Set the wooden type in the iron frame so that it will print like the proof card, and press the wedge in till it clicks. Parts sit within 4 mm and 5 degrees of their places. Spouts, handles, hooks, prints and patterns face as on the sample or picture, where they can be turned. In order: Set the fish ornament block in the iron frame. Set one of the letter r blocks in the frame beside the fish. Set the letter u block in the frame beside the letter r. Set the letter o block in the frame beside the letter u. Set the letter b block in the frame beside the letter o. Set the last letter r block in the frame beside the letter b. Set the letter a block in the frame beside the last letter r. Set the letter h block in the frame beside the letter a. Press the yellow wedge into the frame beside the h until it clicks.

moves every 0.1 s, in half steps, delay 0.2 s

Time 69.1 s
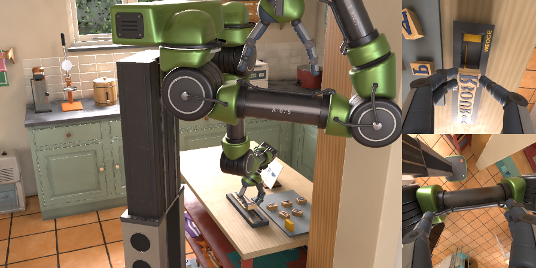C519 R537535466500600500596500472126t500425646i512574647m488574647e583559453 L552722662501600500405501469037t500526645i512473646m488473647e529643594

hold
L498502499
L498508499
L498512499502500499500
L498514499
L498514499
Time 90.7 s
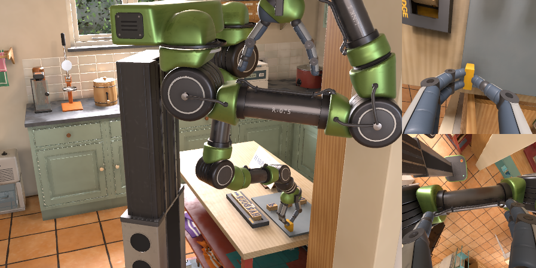C519 R537535466500600500596500472126t500425646i512574647m488574647e583559453 L587726629498600499592502540009t500513644i512486646m488486646e508642572

L468464515502546501500
L453464523500572500500
L444468531501592498500
L436478537501608498500
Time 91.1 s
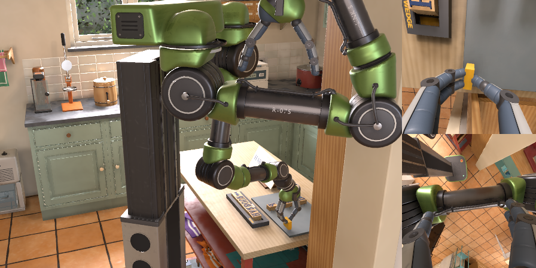C519 R537535466500600500596500472126t500425646i512574647m488574647e583559453 L584722630497600500597503525009t500513644i512486646m488486646e508641569

L433486540501616496500
L431494542501618498500
L431496542499618498500
L429498541498616499500
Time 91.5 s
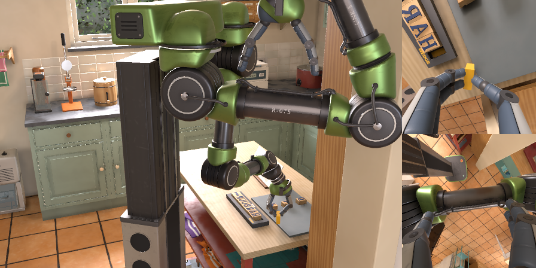C519 R537535466500600500596500472126t500425646i512574647m488574647e583559453 L574719636498600501596503470009t500513644i512486646m488486646e515642570

L430498539498612501500
L436500533499600502500
L446500527499584502500
L461500519502558501500
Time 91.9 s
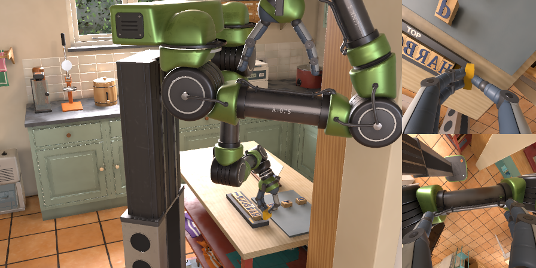C519 R537535466500600500596500472126t500425646i512574647m488574647e583559453 L564719642500600502561502421009t500513644i512486646m488486646e521643578

L476500511502536501500
L486500506502518501500
hold
hold
